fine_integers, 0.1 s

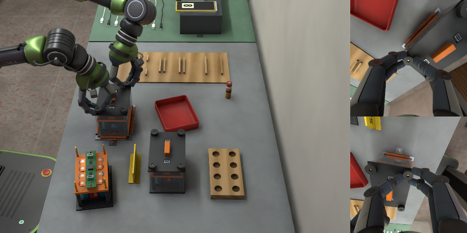R 574 -141 118, -1 0 -100, -90 -43 1, 10, tips 0 -18 143, 12 14 147, -12 5 144. L 628 -13 118, 1 0 -100, -65 -76 -1, 13, tips 0 17 144, 12 -12 146, -12 -13 146. Base. Camera 983 -1060 1004, -14 71 -69, 98 19 0
57377,-14096,11776,26566,-16698,-128,1048,0,-1830,14341,1152,1381,14686,-1151,477,14430,62802,-1325,11775,-29392,10963,-89,1257,0,1696,14448,1151,-1216,14605,-1152,-1326,14592,0,0,0

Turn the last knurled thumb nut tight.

57505,-14325,11891,28962,-12100,3,1497,0,-2074,14345,1152,1725,14681,-1152,777,14427,62801,-1283,11855,-30881,5558,18,1837,0,1994,14446,1152,-1611,14598,-1152,-1726,14585,3,-10,-4
